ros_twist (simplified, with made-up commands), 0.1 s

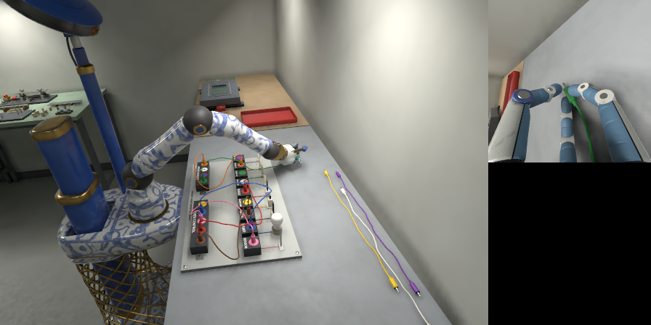R 709 195 13, 57 61 -55, -37 -41 -83, 14, tips 0 -22 146, 11 0 144, -11 0 144. Base. Camera 412 -934 702, 4 85 -52, 99 -9 -7

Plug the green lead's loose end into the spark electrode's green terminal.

twist: {linear: {x: -0.033, y: -0.028, z: 0.130}, angular: {x: -0.09, y: 0.01, z: 0.00}}
gripper: {position: 0.011}
thumb: {thumb_x: 0.000, thumb_y: 0.000, thumb_z: 0.000}
index: {index_x: 0.000, index_y: 0.000, index_z: 0.000}
middle: {middle_x: 0.000, middle_y: 0.000, middle_z: 0.000}
cmd_vel: {linear: {x: 0.000, y: 0.000}, angular: {z: 0.00}}
